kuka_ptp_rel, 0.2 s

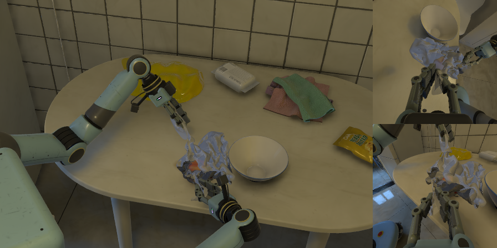R joints 42 -8 64 65 -88 102, 597 52 77, 3 96 -29, 100 -4 -1, 1. L joints 53 16 80 50 -103 -18, 656 232 165, 34 -56 -76, -57 -76 31, 0. Torso joints 321. Camera 15 -733 1234, 41 61 -68, 83 -55 1

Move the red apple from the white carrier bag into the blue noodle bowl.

; hold
